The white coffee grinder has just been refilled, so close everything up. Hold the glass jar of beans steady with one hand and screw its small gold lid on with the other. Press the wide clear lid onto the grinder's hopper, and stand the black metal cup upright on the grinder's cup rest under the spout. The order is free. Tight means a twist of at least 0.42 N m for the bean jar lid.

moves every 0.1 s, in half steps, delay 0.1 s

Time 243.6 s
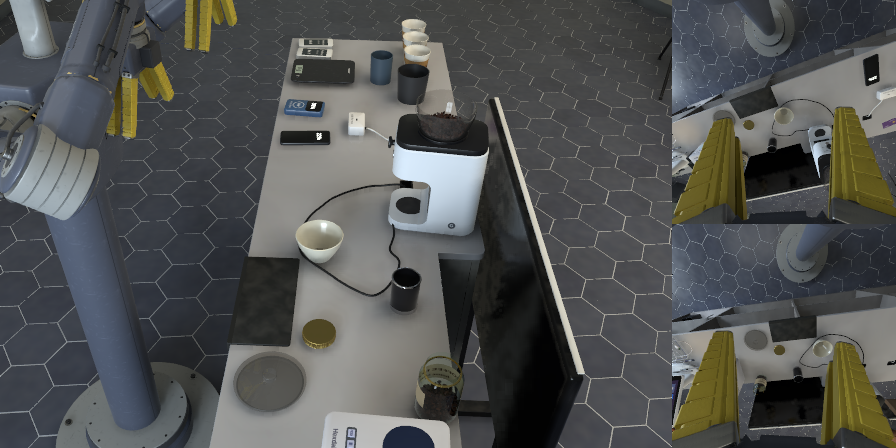C540 R418652508500600500528500596110e409626428 L440644573500600500528500596110e458613652

hold
L500506494498500500500
L501516486494500498494
L504534468488502495500
L506554452481502493487
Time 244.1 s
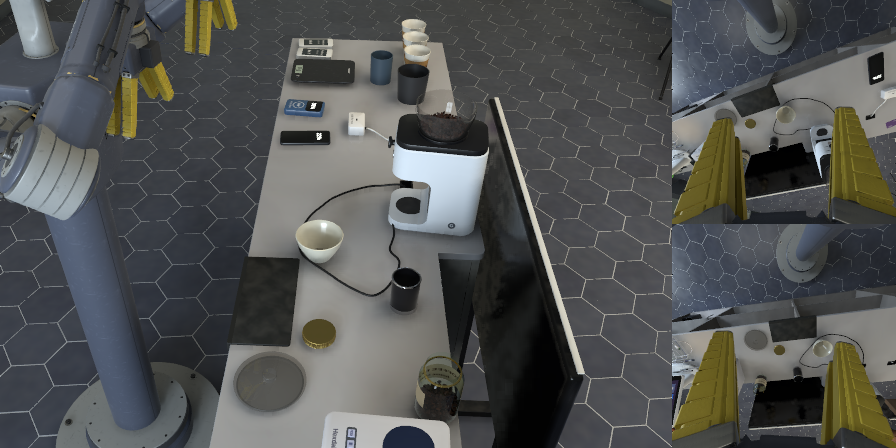C540 R418652508500600500528500596110e409626428 L440645572501600498528501596110e459615651

L509574434475504488500
L512588423471504486493
L512594415469504484500
L514598415469506484493e545592457
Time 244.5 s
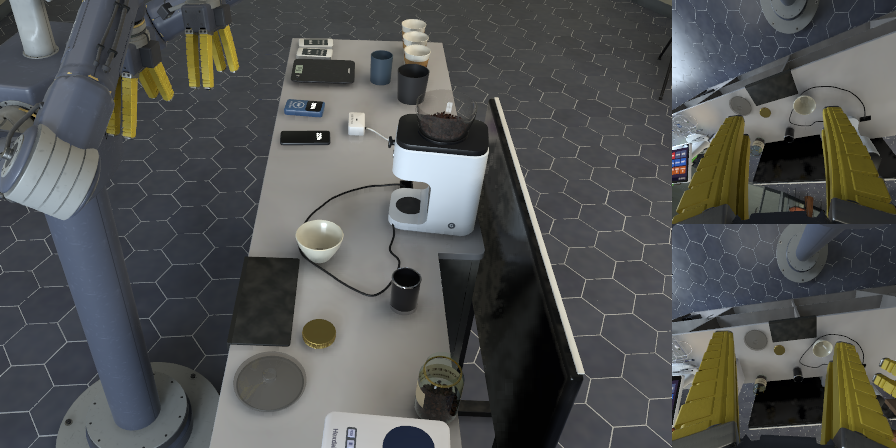C540 R417652508500600500528500596110e409626428 L442662557509597480531516594091e468627646

L518598415471508482500e539592457
L520600415475508482492e534588454
L522598417479510480500e526580454
L524600418481512481492
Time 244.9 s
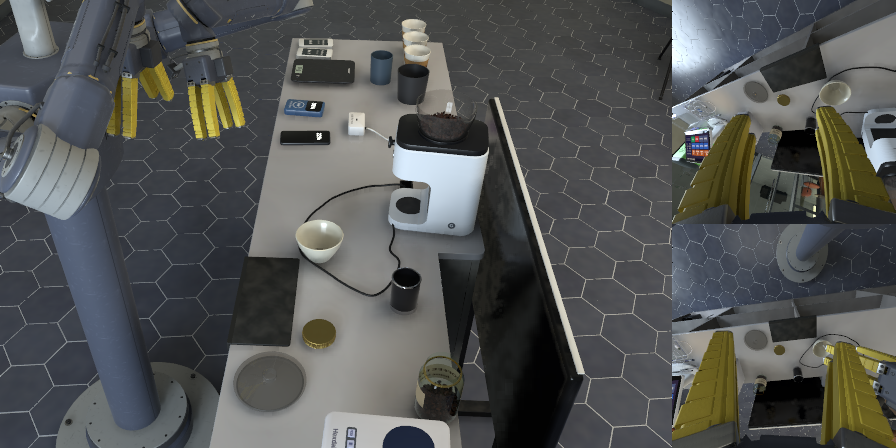C540 R418652508500600500528500596110e409626429 L446682539519590462539529587078e476645636

L526598418485514481500
L528598418490514479492
L528596416496518480500
L529594414500522480494e505564440
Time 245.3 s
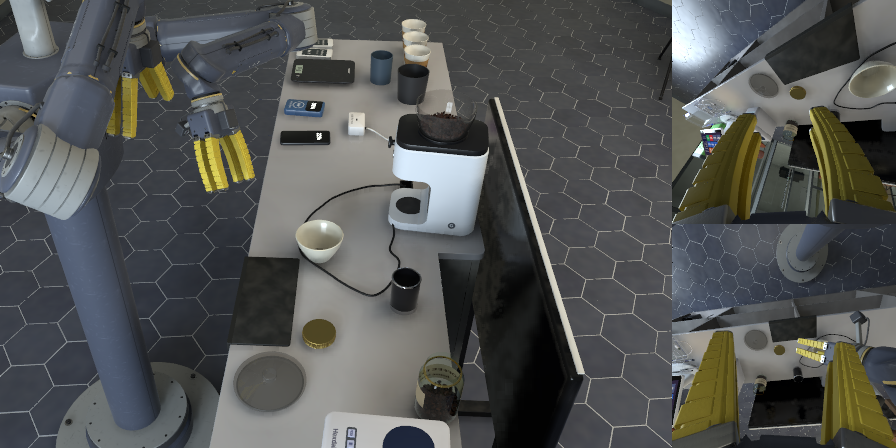C540 R418652508500600500528500596110e409626429 L451700524526584452550531581065e479660626

L531590410501524482500
L531588408505526482500
L531586406509528483500
L529584404511532483500
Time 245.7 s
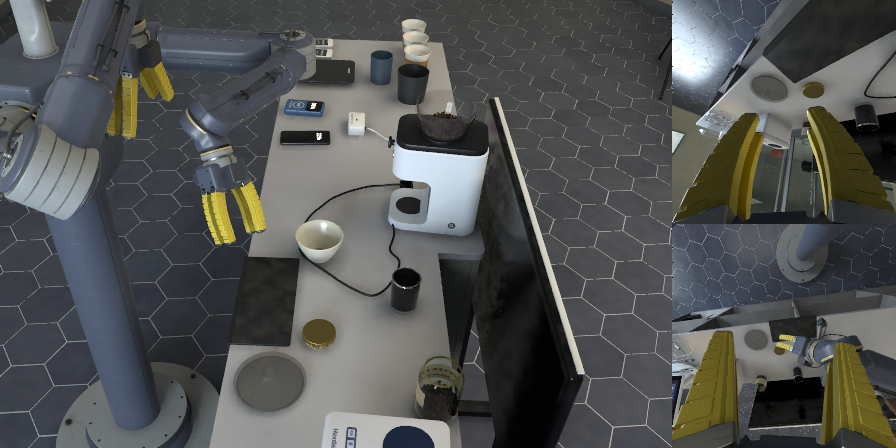C540 R418652508500600500528500596110e409626429 L457721503527582449568521570060e479672612

L529582402513534485500e484538421
L528578400515536485497e478534414
L525570404515534487497e474528414
L522558415513530491497e474520420
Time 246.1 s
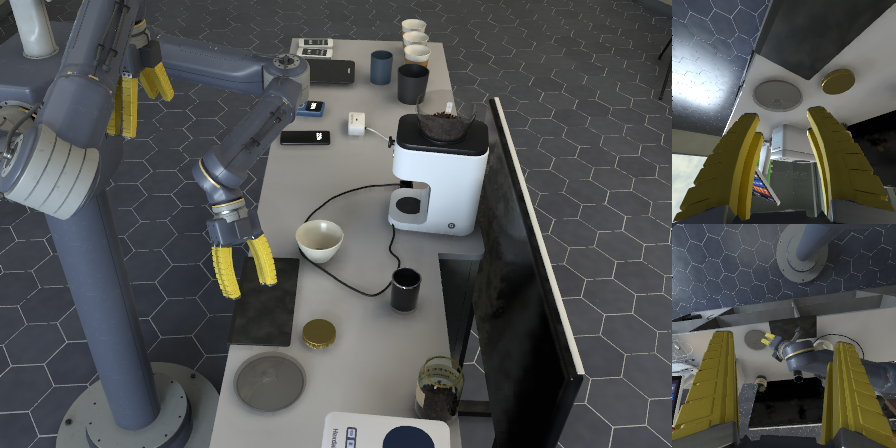C540 R418652508500600500528500596110e409626429 L461735485524584451583509555060e476679596

L517544437511524493500e477516438
L513530459508516495500
L508516477504508496500
L507506490
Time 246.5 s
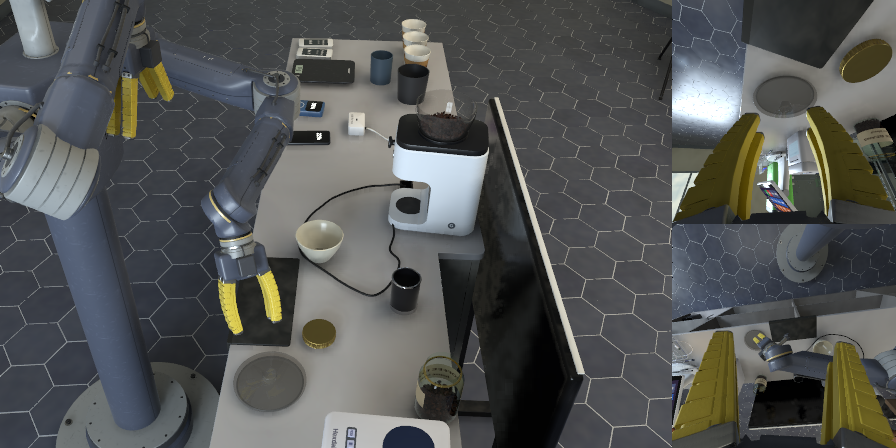C540 R418652508500600500528500596110e409626429 L465746471519587454592500540058e471682582

L502502498
hold
L500500500500502500500
hold
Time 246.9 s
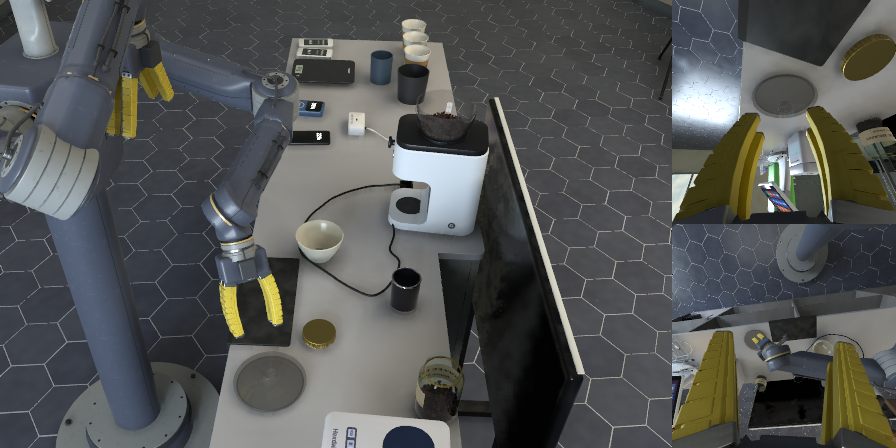C540 R418652508500600500528500596110e409626428 L465746470519587454592500539058e471683581

hold
L500500498
L502504494
L507510486
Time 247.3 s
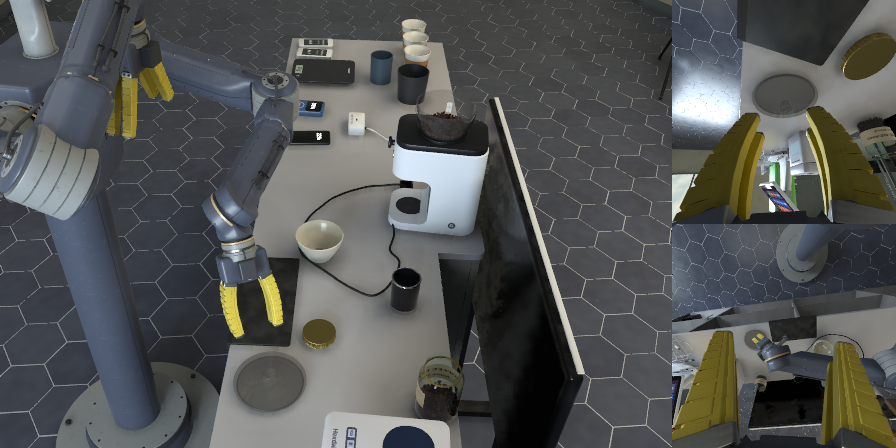C540 R418652508500600500528500596110e409626428 L465746470519587454592500538058e471683581

L512518473
L517528459
L520536449
L524542450
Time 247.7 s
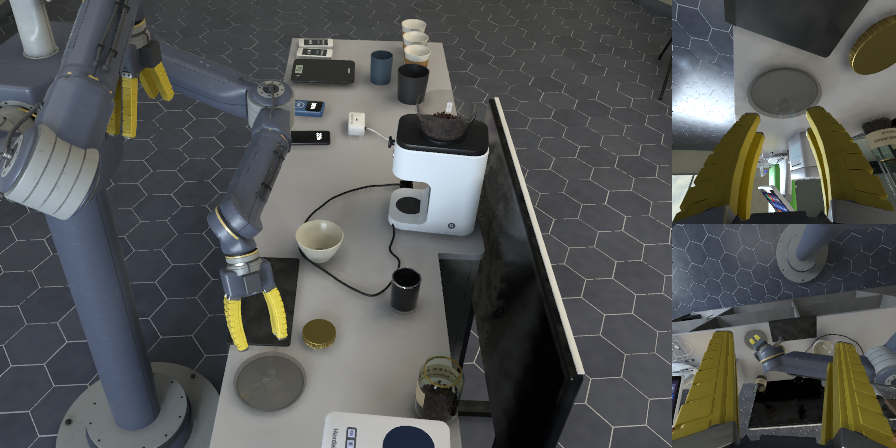C540 R418652508500600500528500596110e409626429 L467750465519587454592500538058e468685576

L522544453
L517544461
L512538471
L509532481
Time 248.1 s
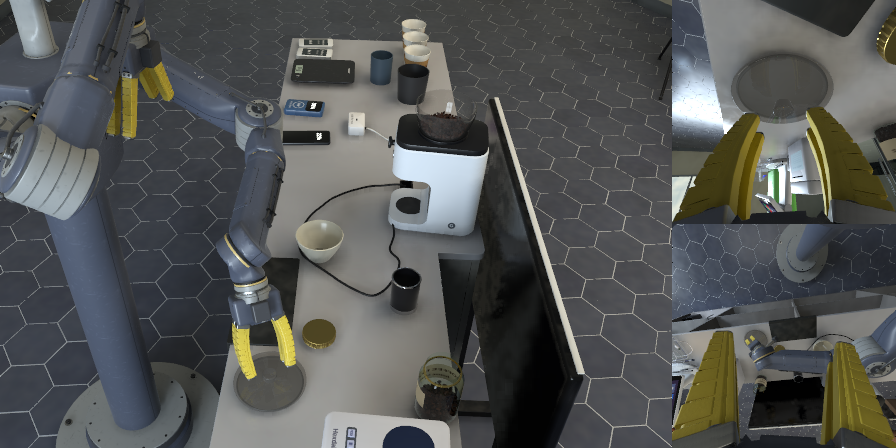C540 R418652508500600500528500596110e409626429 L472760454519587454592500538058e462692567

L505522488
L503516492500500498460
L500506496500500498460
L500502498500500500460
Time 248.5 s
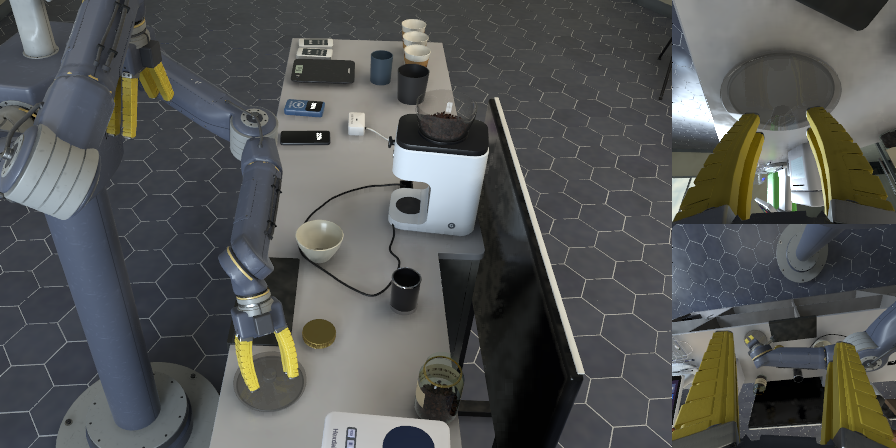C540 R418652508500600500528500596110e409626428 L473764452519587454592500538058e459695564

hold
hold
L500500500500500500460
L500500500500500500460
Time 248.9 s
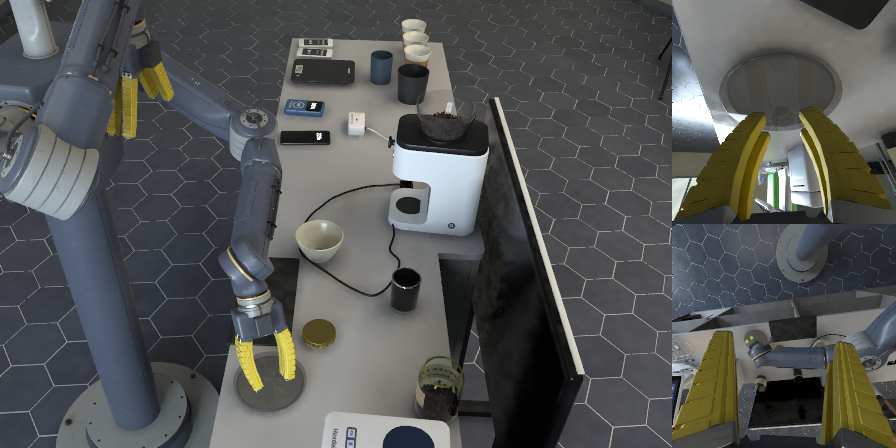C540 R418652508500600500528500596110e409626428 L473764452519587454592500538036e459696563

L500500500500500500471
hold
hold
L500500500
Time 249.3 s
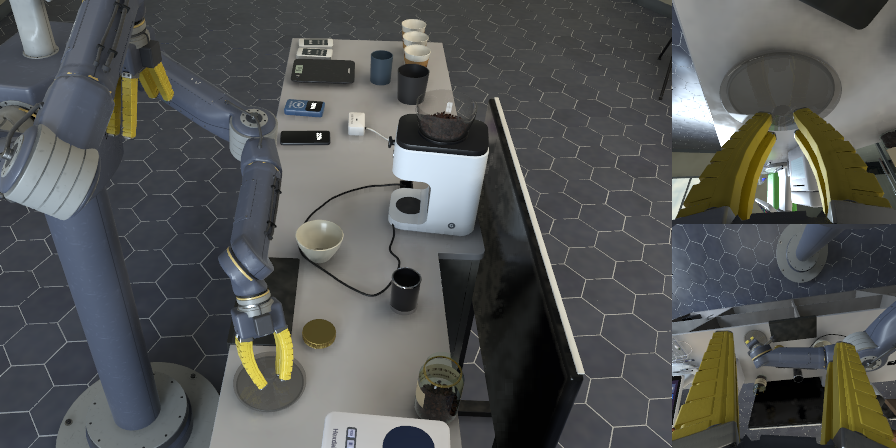C540 R418652508500600500528500596110e409626428 L473764452519587454592500538025e459695563

L500492500
L500478500e506494504
L504458502500498500500
R500502500 L509442509
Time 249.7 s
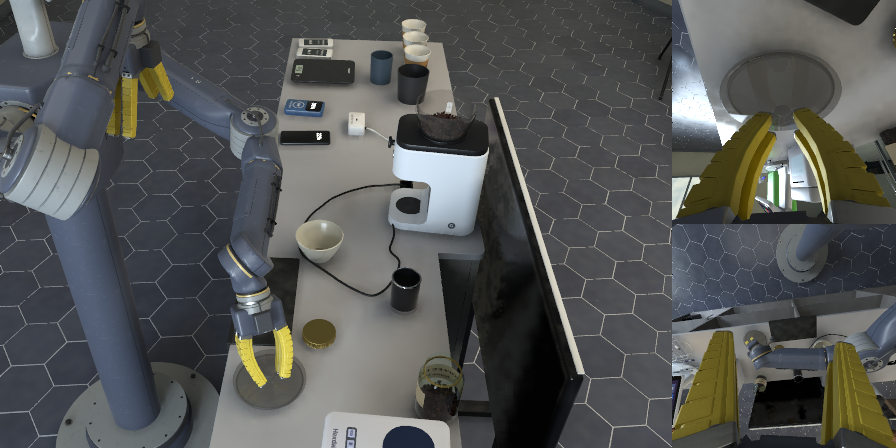C540 R418652508500600500528500596110e409626428 L473761452519587454592500538024e459695564

R504510494506502500500 L522428524500494500500
R509522485514506499500 L537422539500488500500
R518542471528512500500 L554422556500484500500
R525558462540516499495 L563426569500480500500e537450563
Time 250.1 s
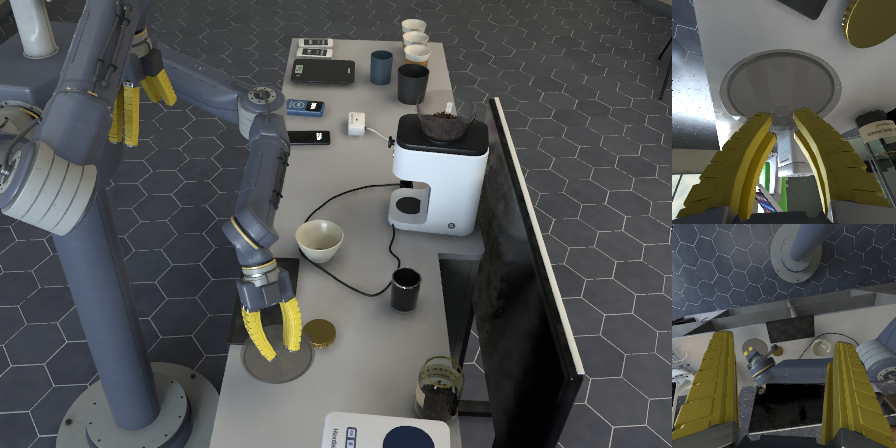C540 R418654507500600504530496595110e408630425 L477748456522586455590500543024e464685569

R534572454550518502500e415636405 L570432578500478502500
R538578453556520502492e389638409 L570436578500476502500
R543580455558524504500e373628424 L570434578502476500500
R551580460560526509497e374610444 L570432580502474500500
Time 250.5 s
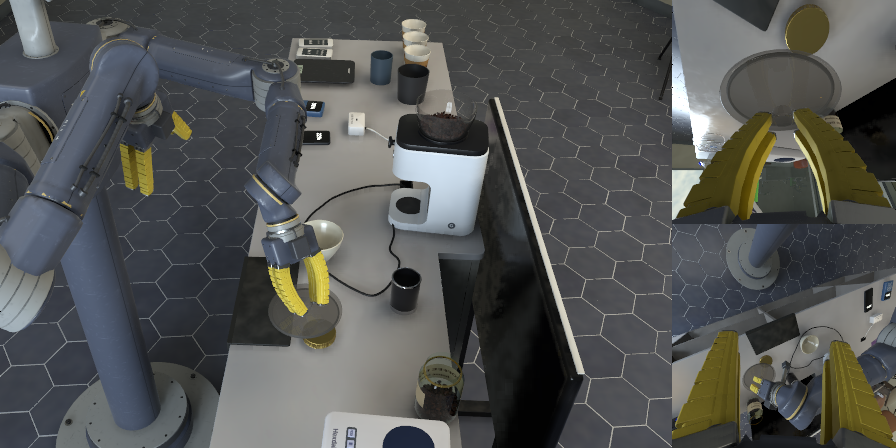C540 R426670497502591542543461581102e393656408 L493732473529586459582500558024e471675582

R560578470559526512500 L572430584502472500500
R570578479561526515496 L574430586500472500500
R583576490561530519500 L572430586500470500500
R592572501558534522497 L572430588500468500500
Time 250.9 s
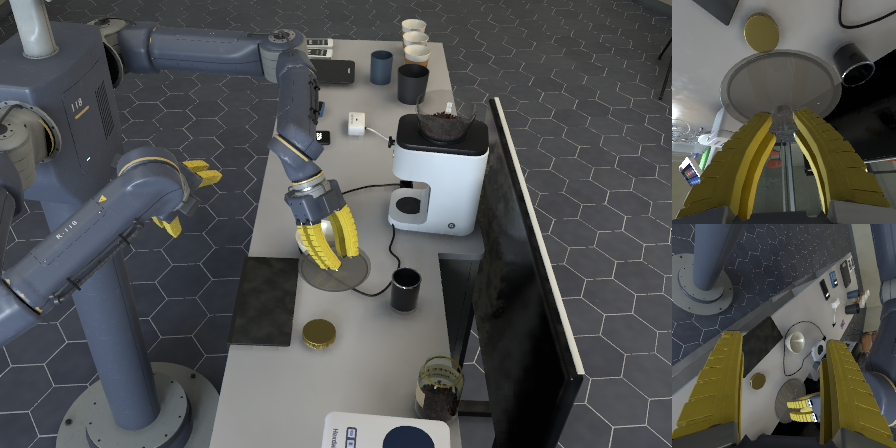C540 R439687491505565576561438549097e371676399 L507717491537586465569500572024e476664595

R601568514554536526500 L569430589502466500500
R608564524550536528497 L569430591502464500500e502452548
R614560531546538530500 L567428591500464500500
R616558533540540529500e552564526 L565430591500462500500
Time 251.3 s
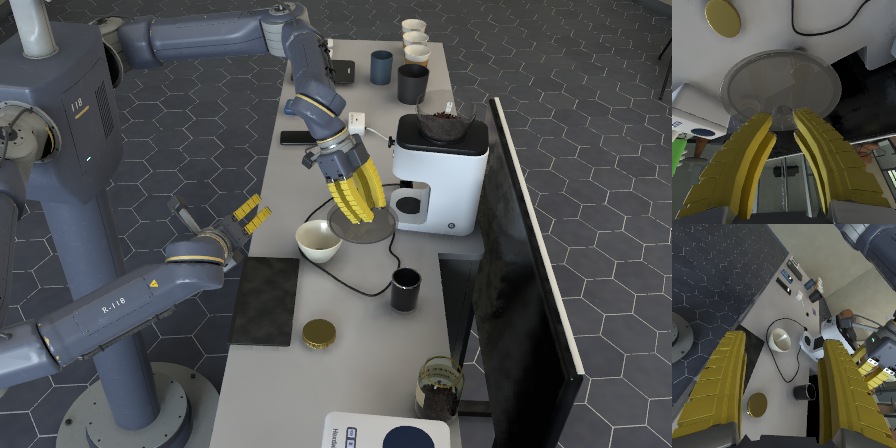C540 R460701494517535592580441507091e372690401 L522702509544586475549500587024e477653607

R616556533534540529500 L565430593502460500500
R618554533530542528497 L565432595502460500500
R620556531528544528500 L565432595500460500500
R618558529524546528500 L565432597500458500500
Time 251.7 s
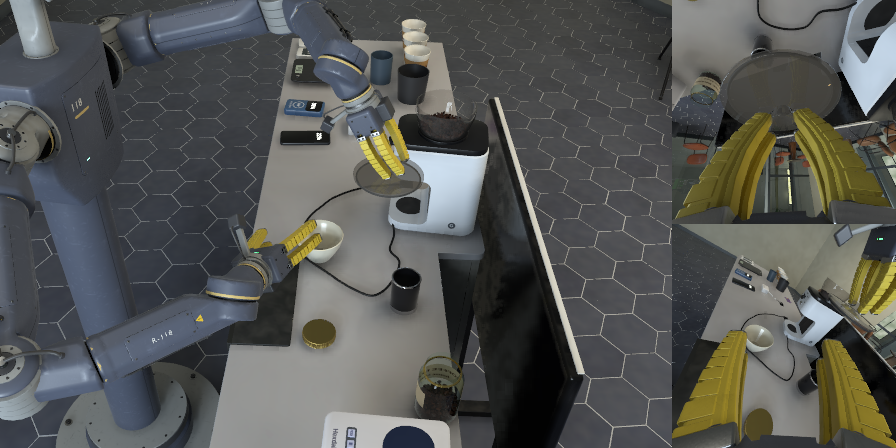C540 R481711499535520591587458475089e382703407 L534690526548587487527500596024e475643615

R619560523520548526500 L558436587500460500500
R617560517518550523500e564512533 L550446576502464500500e490472503
R617562515518550521500e572492533 L538460557502474498500
R618564511517552519500 L525474538500482498500
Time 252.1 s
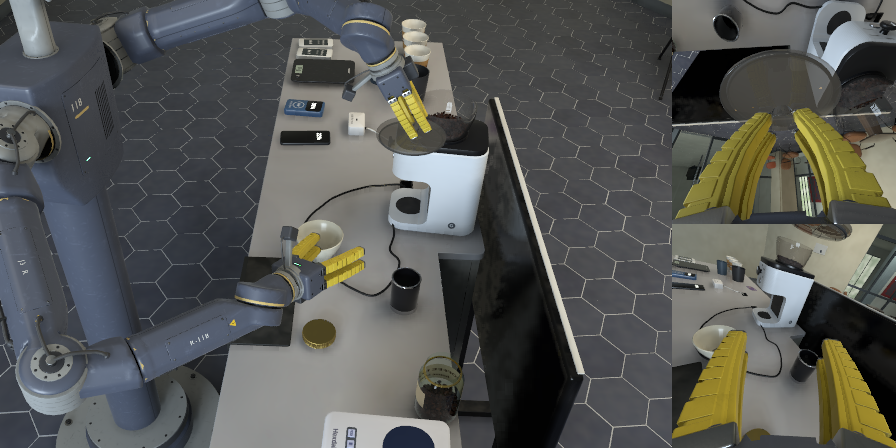C540 R505724502561515578579481442089e394711414 L546677544549587500499500600024e473635618

R608560508513548517500 L513486519500490498500
R594552505509542513500
R570538503505532510500 L500500502
R546524505504522506500 L500500500
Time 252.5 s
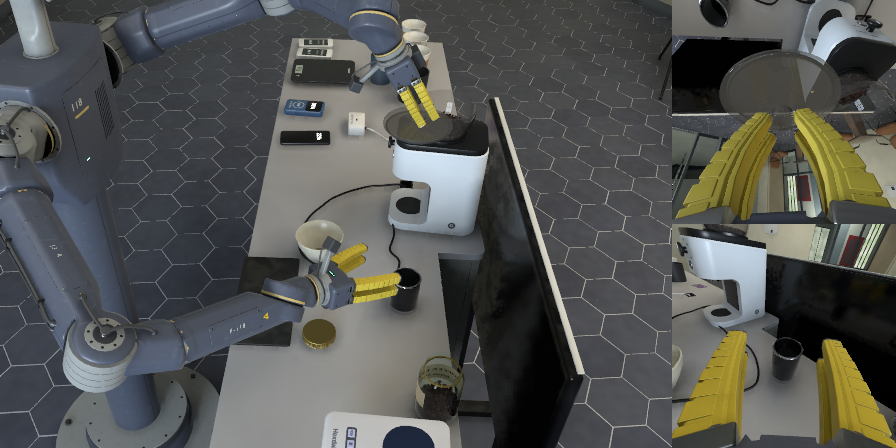C540 R528739503583517554555498416089e410706421 L550673550550587505490500599024e472634618

R526508506502512502500
R512504505500506502500
hold
hold
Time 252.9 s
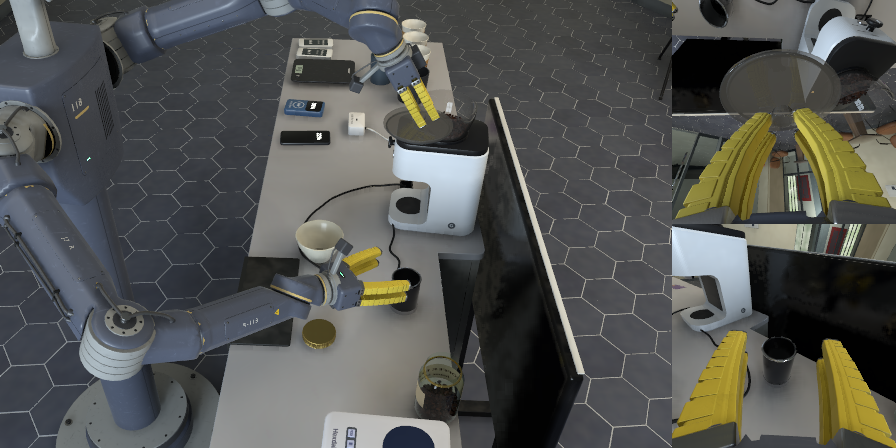C540 R533741503586518547548500412089e416704425 L550673550550586505490500600024e472634618

R500500504
hold
hold
hold
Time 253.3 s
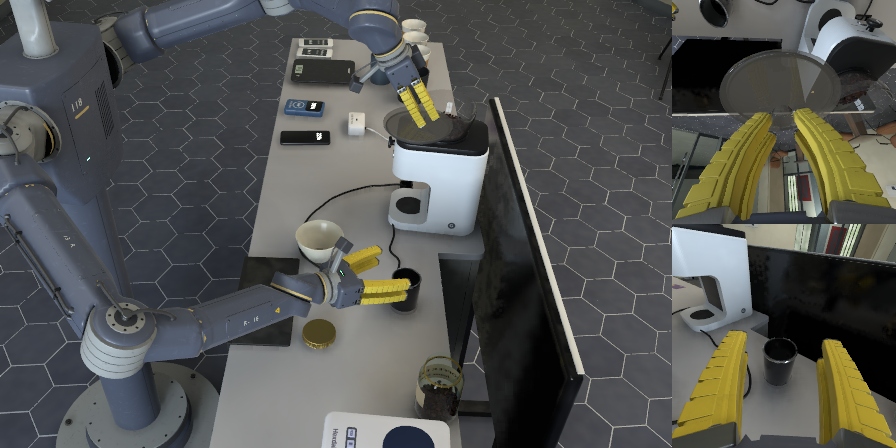C540 R533741504586519547548500412089e417703426 L550673550550586505490500600024e472634618

R506508504
R509518509500502500500
R517534515498506502500
R525544518498508502500
R532552523500508502500
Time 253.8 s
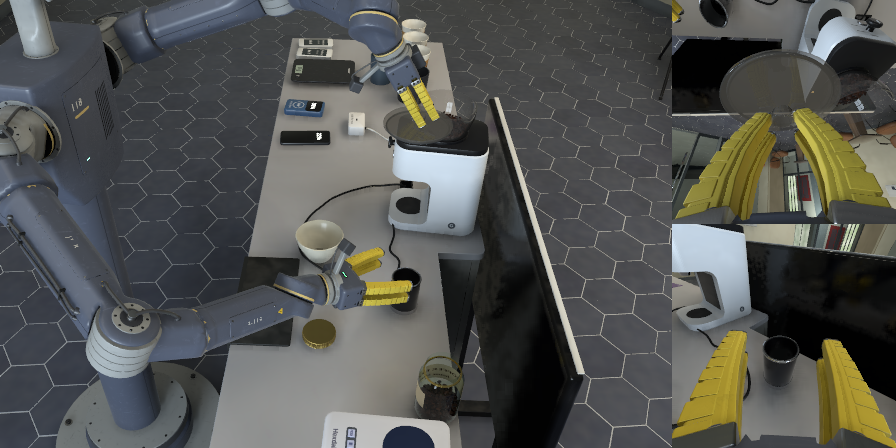C540 R535744505587519545546500411089e419705428 L550673550550586505490500600024e472634618

R532554523500506502500
R531546520
R527534514500502500500
R517524507500502500500
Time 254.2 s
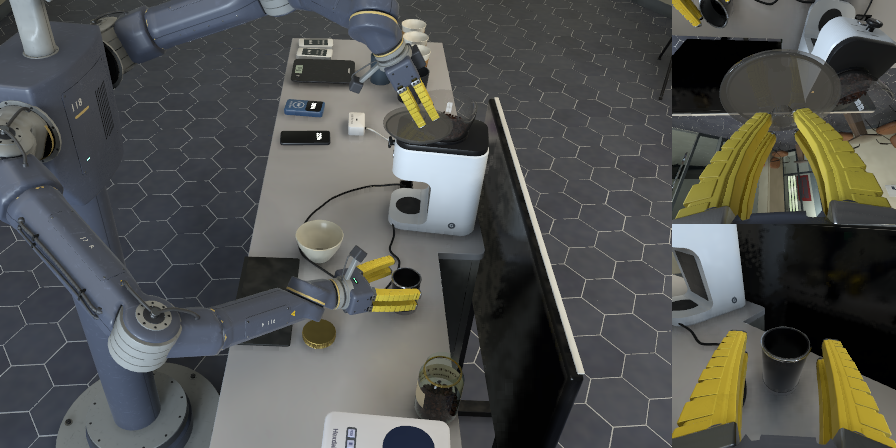C540 R542754510588520542543500410089e424713437 L550673550550586505490500600024e472634618

R510516505500502500460
R506506502500500500460
R504502500500500500460
hold
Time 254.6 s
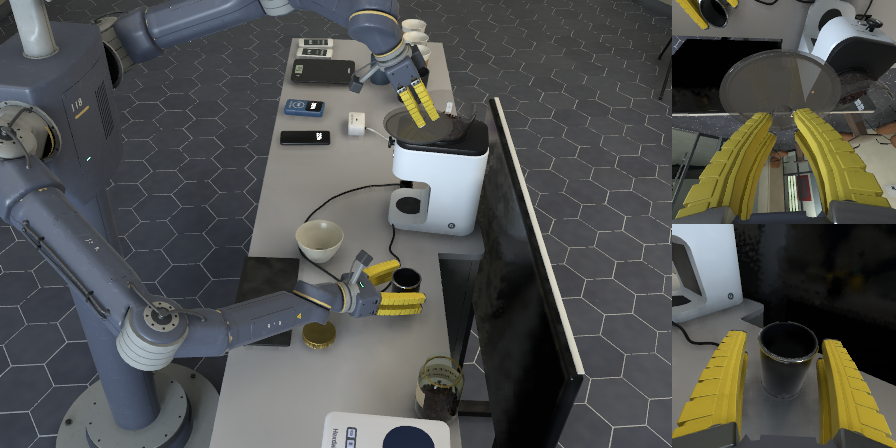C540 R544758511589520542542500409089e425717440 L550673550550586505490500600024e472634618

hold
R498500500500500500460
R498500500500500500460
R500500500500500500460
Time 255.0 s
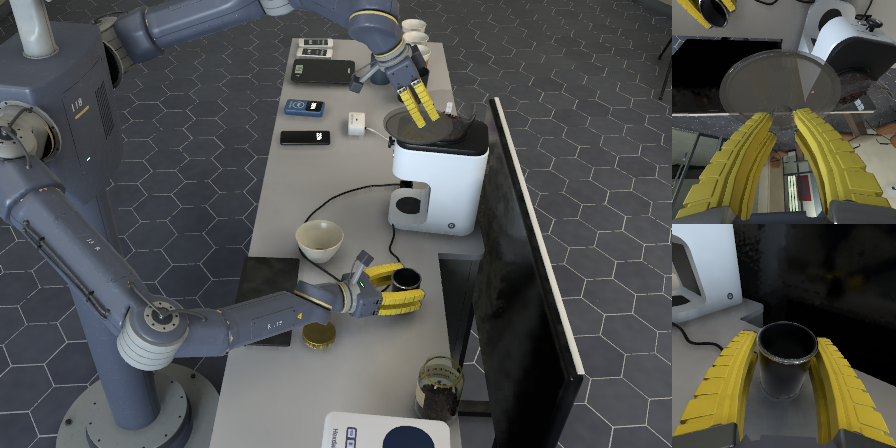C540 R545758511589520541542500409060e425717440 L550673550550586505490500600024e472634618

R500500500500500500490
R500500500500500500490
R500500500500500500490 L500500502
L503500508
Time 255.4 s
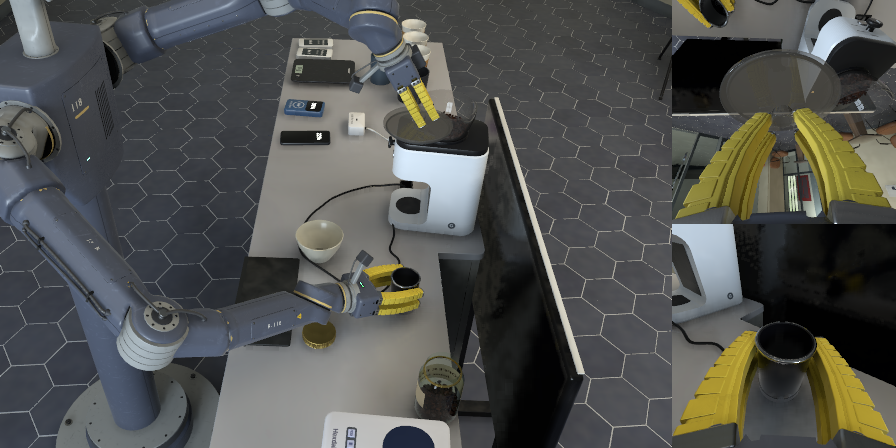C540 R544758511589520541542500409059e425717440 L550673550550586505490500600024e472634618

L510500521
L521502538
L530502556
L539504571
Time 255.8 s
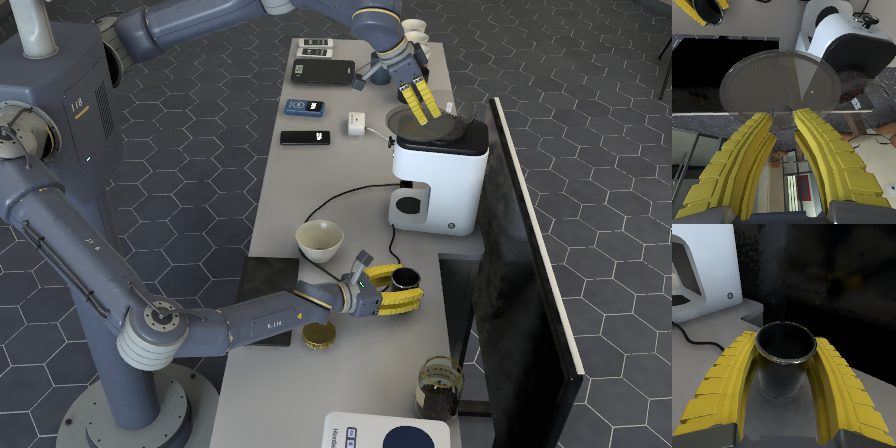C540 R544758511589520541542500409059e425717440 L552673554550586505490500600024e473634621

R500498500 L542502579
R500490500 L544504582
R498480500 L542504579
R498466504 L539506573
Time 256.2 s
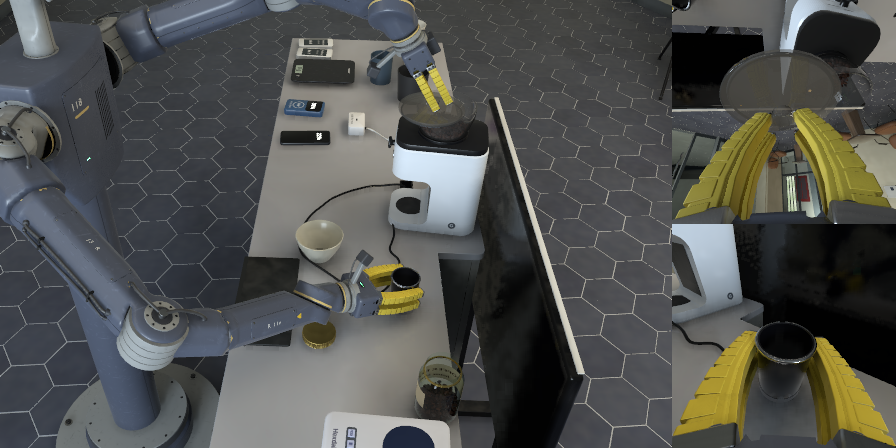C540 R544758511589520541542500409059e425716440 L559674567550587505490500600024e473636630

R495456512 L535506567
R489452533 L530510558
R486456555 L524512550e504520522
R480464583500502500500 L521516540
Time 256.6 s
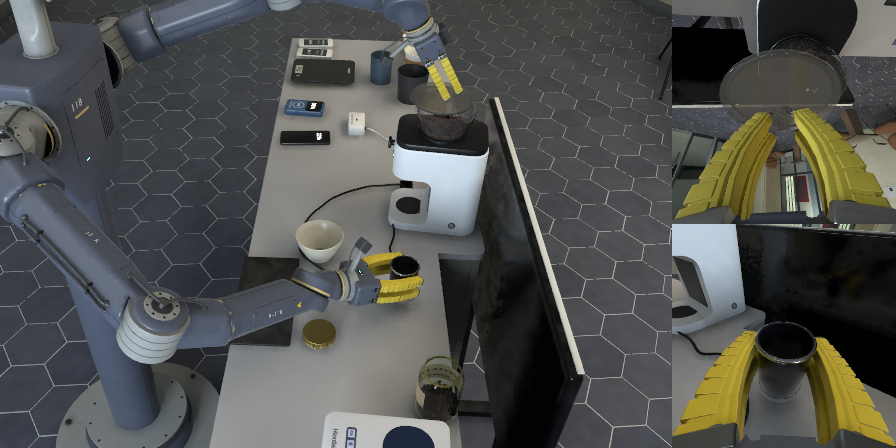C540 R544751512589520541542500409059e428708438 L567675582550587505490500600024e474638636

R474470600500504500500 L516518529
R468470610500510500500e548478554 L509520519
R467468612500518500500 L503524508
R469474616500524502500 L502526504
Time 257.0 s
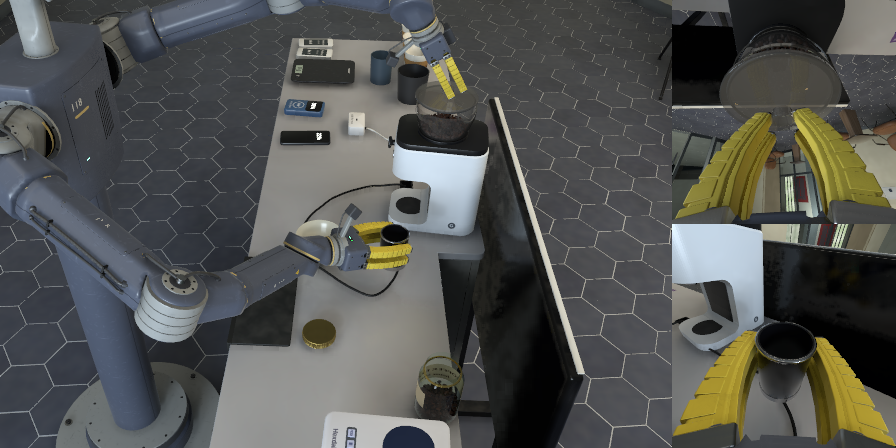C540 R538742533590520538539500408059e436702445 L571679590550587505490500600024e475642640

R473482616500530500500 L502528500
R483500615500538500500 L500530500
R492520610500544500500 L498536502
R501534596500542500500 L498542502
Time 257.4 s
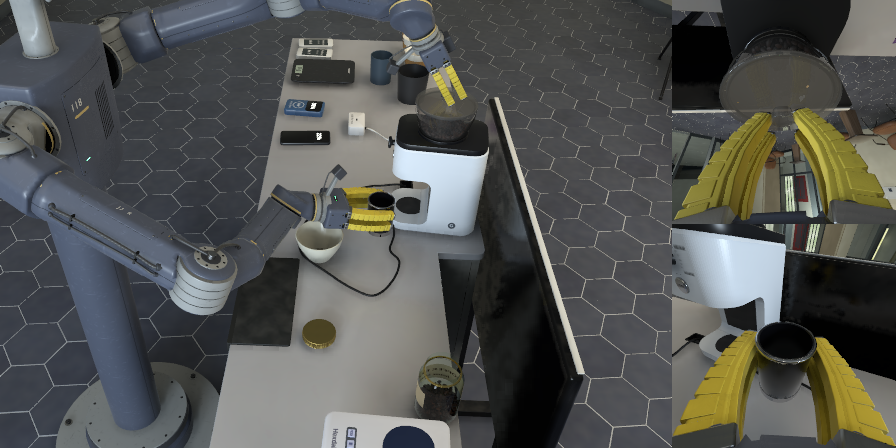C540 R533739556596521519519500402059e445709466 L572684590551586505490500600024e475644641

R506538579500536498500e503570647 L496550502
R508534553500528498500e498546610 L496554502
R508524533500518500500 L496556502
R505514512500508500500
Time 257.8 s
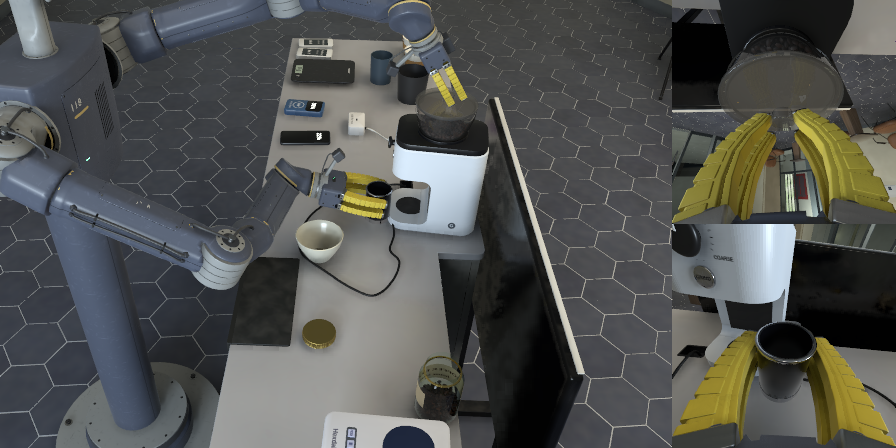C540 R533745573598520494494500400059e447723496 L572684590552586504490501600024e475645641

R504506504 L494556502
hold
hold
hold
hold
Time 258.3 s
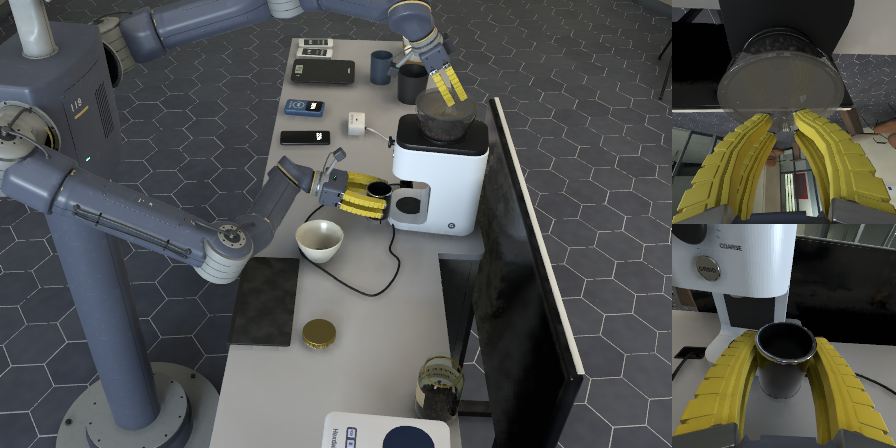C540 R534747575597520491490500400059e447724500 L572684590552585504490501600024e475645641

R504502500
hold
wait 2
R508502505 L494550502
R513502511500498500500 L494544502
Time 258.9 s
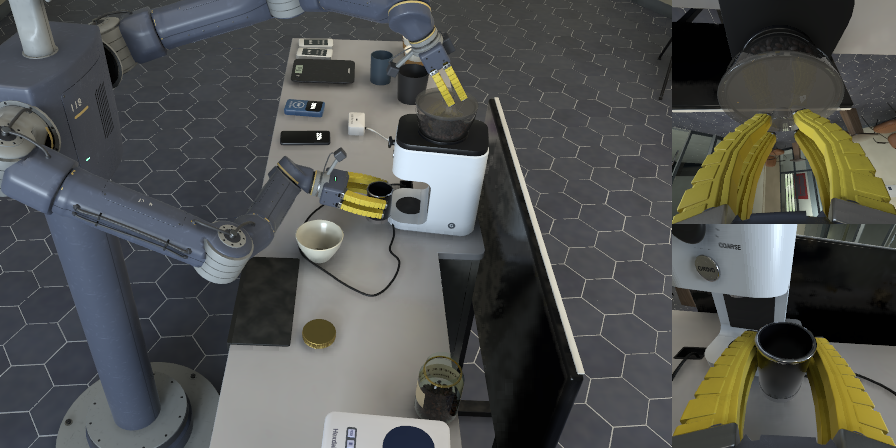C540 R534747575597520491491500400059e447724500 L572684590552585504490501600024e475645641

R525502520500492500500 L496534502
R534504529500488500500 L496522502
R545506536500486502500 L498510502
R549504542500484502500 L498500502
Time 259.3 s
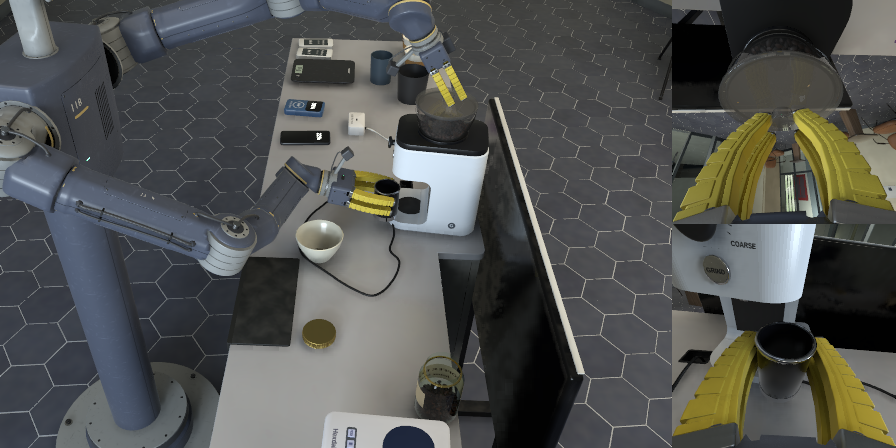C540 R540748579598520496496500400059e449722503 L572684590551586505490500600024e475644641

R551504542500482500500 L498494502
R549504544500482500500 L500492502
R545506540500484500500 L500490502
R538506533500486502500
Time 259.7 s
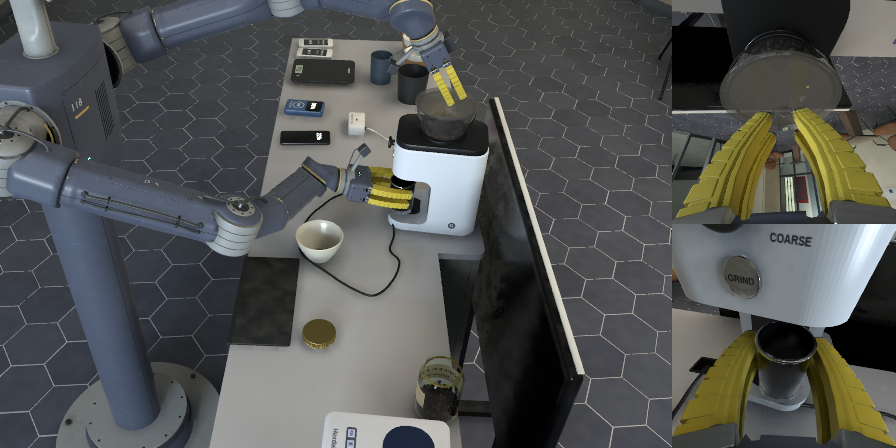C540 R550749588598520507507500400059e451715510 L572684590550587505490500600024e475644640

R528510522500490502500
R517510515500494500500
R507508509
R502506502502498500517
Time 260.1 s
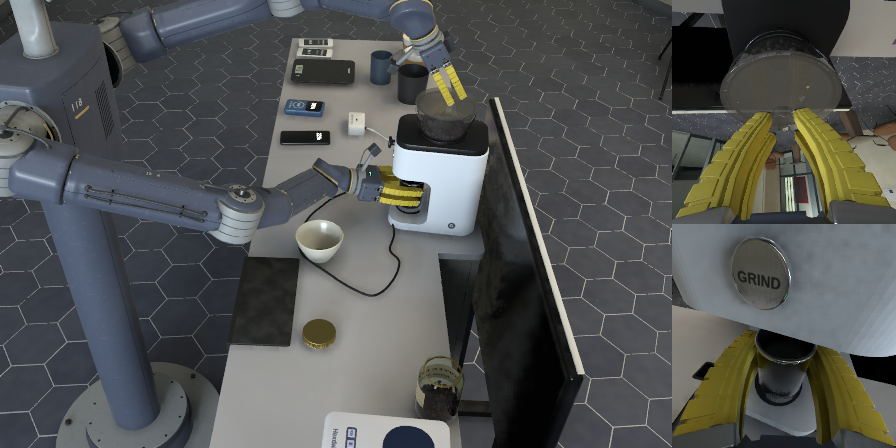C540 R556751592597520513513500401059e452713516 L572683590550587505490500600024e475644640

R500504500
R500502498500500500500
hold
hold
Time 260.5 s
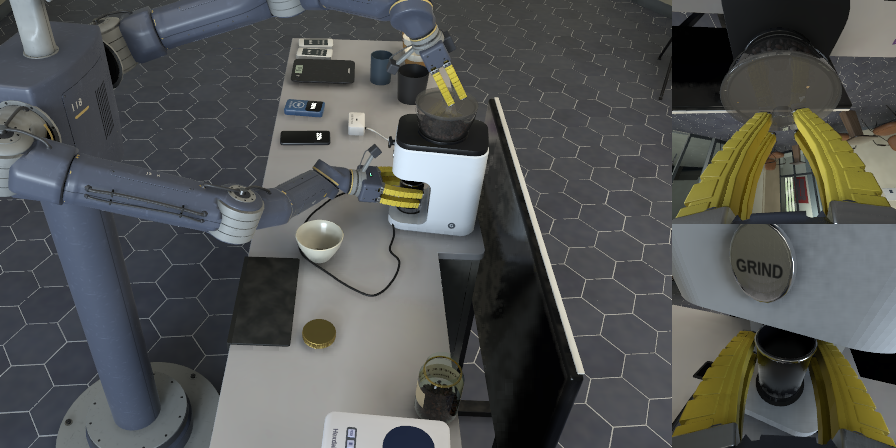C540 R556752593597520514514500401075e452713517 L572683590550587505490500600024e475644640

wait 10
R498500500
hold
R498500502
R498498502
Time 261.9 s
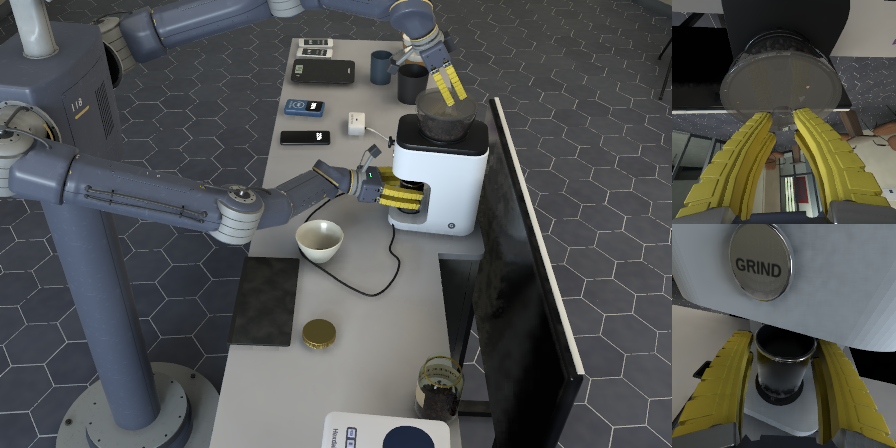C540 R556752592597520514514500401077e452713517 L572683590550587505490500600024e475644640

hold
hold
R490496499 L500492502500500500526
R478492496
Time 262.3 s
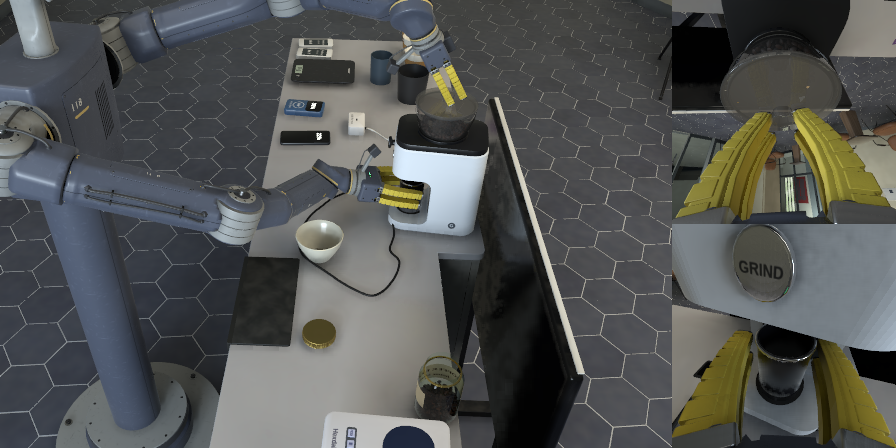C540 R556752593597520514514500401077e452713516 L572683590550587505490500600024e475644640

R458484495e503498464
R442476492
R429470489
R423468480
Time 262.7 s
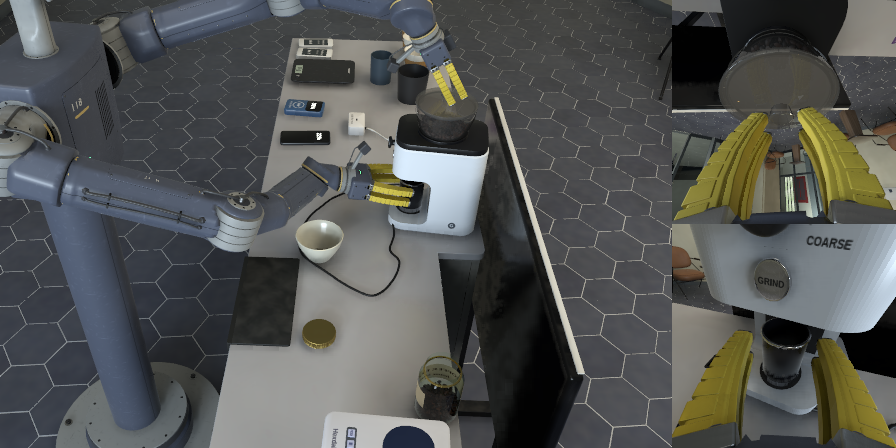C540 R548748592597520514514500401077e452713509 L572683590550587505490500600042e475643640

R428472465
R442476443500502500505 L500498500
R464486413500504500500e489500411 L494492500
R482492390500504500510 L484484497500498500500
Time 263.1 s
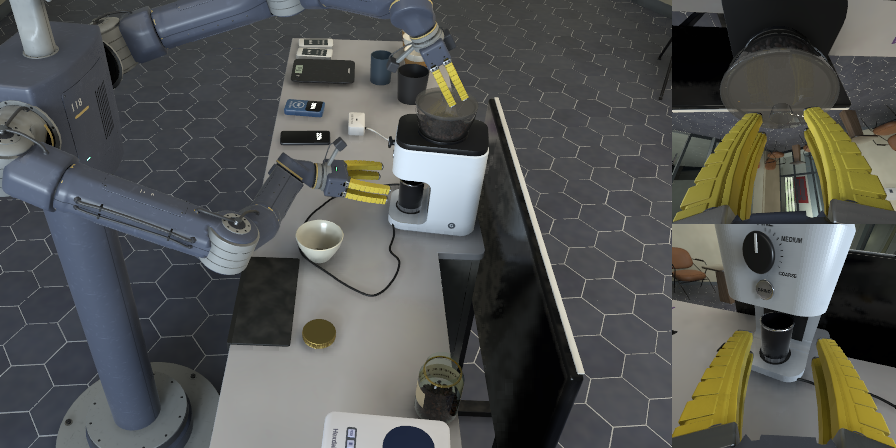C540 R533743585597521513514500401077e450716495 L572682590550587505490500600051e475643640

R496498371500504500500 L471476488498494502500
R500500364500504500505 L458474475495488508504
R500502362500504500500e466480387 L445482456491476515500
R498504363500504500504e462476393 L437496435486464523510
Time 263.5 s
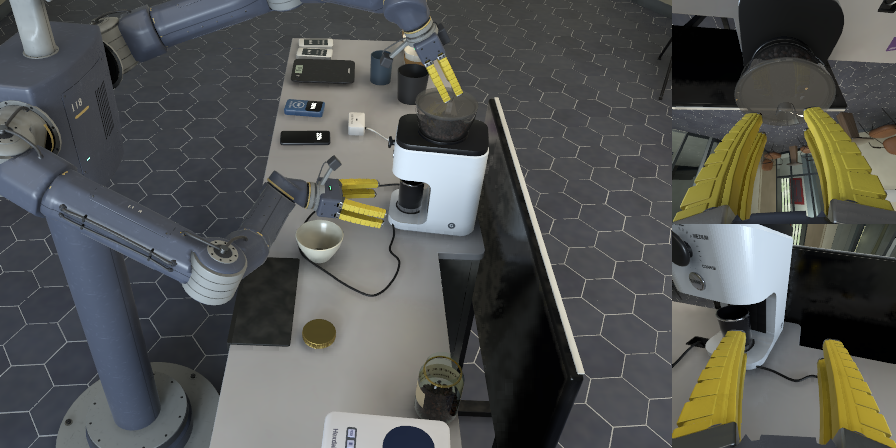C540 R531741560597521511511500401092e446714473 L566678588548588505486502599051e474639641

R500504362500506500500e458476397 L434520417484452531500
R500506362500506500504e453478402 L433536405481442535511
R498508363500506500500e449478408 L436550397483438535500
R498508363500506500505e444478412 L438556397487438533505
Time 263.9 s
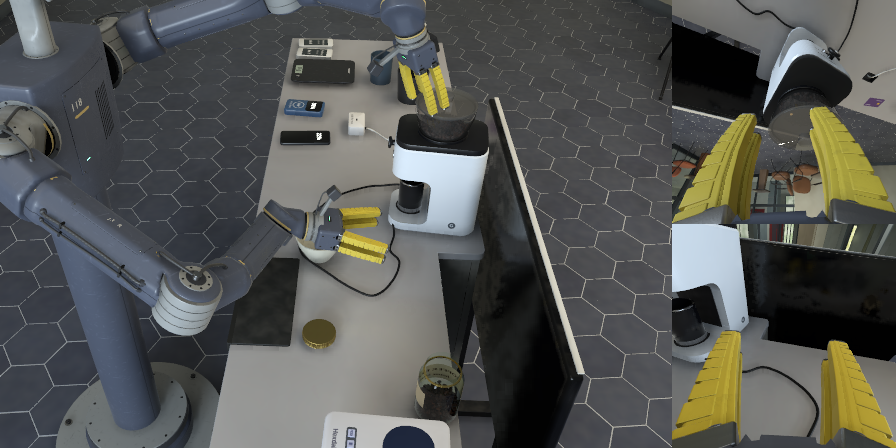C540 R530742531598521507507500400101e437709451 L553681572528596507454507589068e474638626

R498510365500506500500e442478417 L441562399492438531500
R496510365500506500503e440478423 L443566403494440530504
R496510365500506500500e439480429 L447572406496440526500
R496508363500506500500e439480435 L449576408500442522505
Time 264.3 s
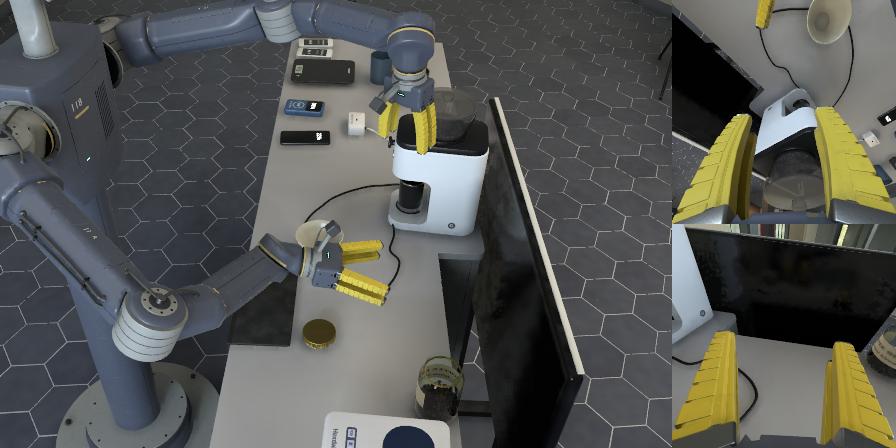C540 R530744503598521503503500400109e425705434 L540693551502600507420498560078e474645603

R494510363500506500500e438482441 L451580408503442516500
R494510363500508498500e440484447 L451580410503444512504
R494510365500508498500 L450580412505444508500
R494508367500506500500 L448580414506444504503
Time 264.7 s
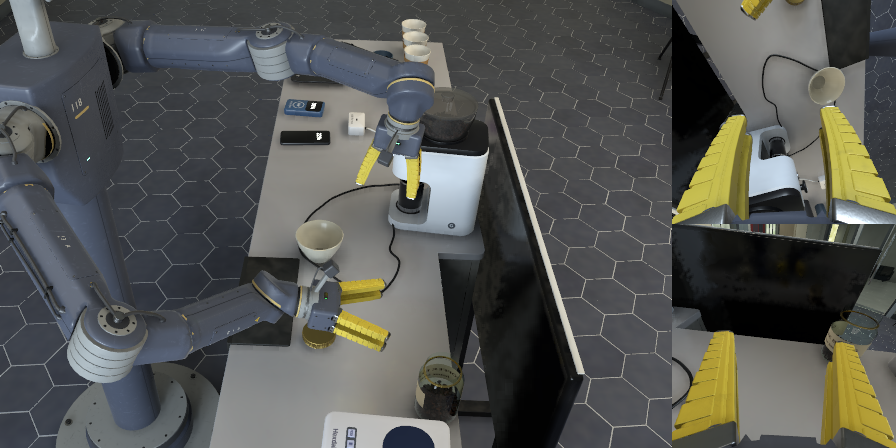C540 R529746478598520500500501400109e412701421 L531707534488599506404487526087e471658583

R493506377498506500500 L444580414506442500500
R496504395498506498500 L444578418506442496500
R497504428 L440576415507442492500
R497502454500504500500 L438574413505444488500
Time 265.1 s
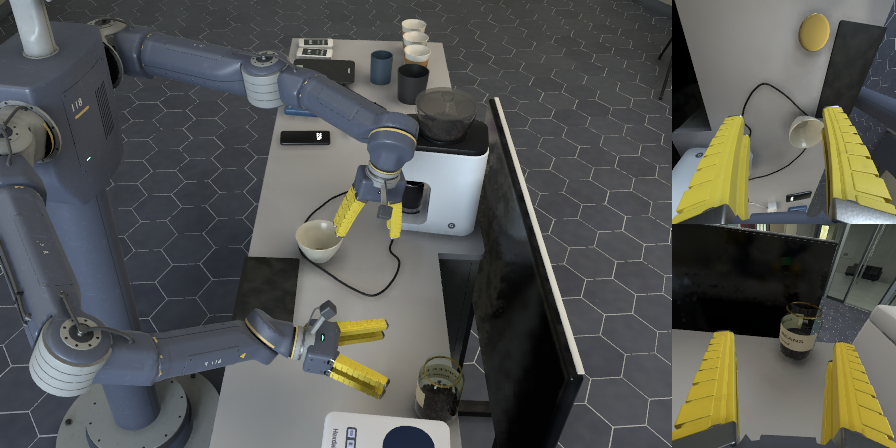C540 R527748450598519495495500400109e402699414 L518726515484599504403485480092e467668574

R500502480 L434572417503442486500e495558490
R501500492 L434568419501442484500
L439558425499448484500
L447548438497458486500
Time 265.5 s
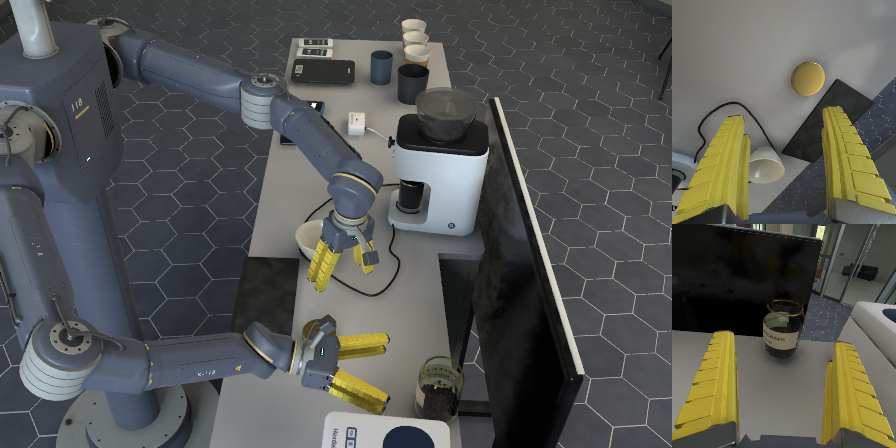C540 R527748443598519493493500400109e399699413 L506739499490599502416493447092e465680570

L461534457497470490500
L478522474498480494500
L489508487
L494504494500496498500
